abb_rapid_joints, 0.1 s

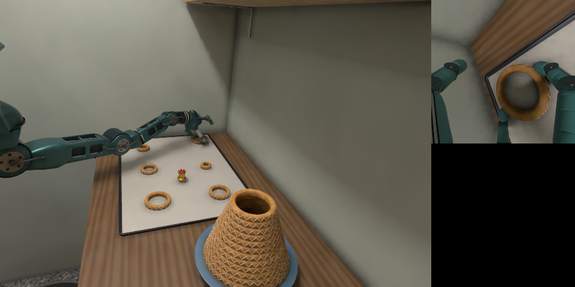R joints -3 73 31 -17 -23 -164, 885 15 41, 67 -5 -74, -74 5 -67, 117, tips 0 -71 152, 55 32 154, -56 32 153. Torso joints 422. Base. Camera -3 -859 583, 68 60 -43, 68 -73 7
MoveAbsJ [-2.8,73.3,31.4,-16.9,-23.4,-163.6], vmax, fine, tool0;
g_MoveTo 116.9;
Set_thumb [0.0,-71.4,152.1];
Set_index [55.5,32.0,153.7];
Set_middle [-56.2,32.4,153.0];
Set_torso [422.2];
Set_base [0.0,0.0,0.0];

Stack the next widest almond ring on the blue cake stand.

MoveAbsJ [-2.8,73.6,30.3,-17.5,-22.6,-163.3], vmax, fine, tool0;
g_MoveTo 101.6;
Set_index [48.5,29.0,154.7];
Set_middle [-50.1,29.4,154.0];
